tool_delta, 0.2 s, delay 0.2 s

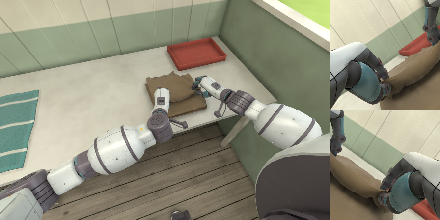R 170 618 545, -32 82 47, -46 -57 68, 2, tips 24 51 151, 31 73 154, 6 73 154. L -11 620 481, -4 82 57, 5 57 -82, 2, tips 23 -51 151, 30 -74 154, 6 -72 154. Base. Head -18 56. Camera 708, 0 83 56, 100 0 0

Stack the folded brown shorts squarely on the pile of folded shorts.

R500496500500500500498t502528487i498477490m500489495 L501505500501500500498t503473487i499522491m501510495 B500500500
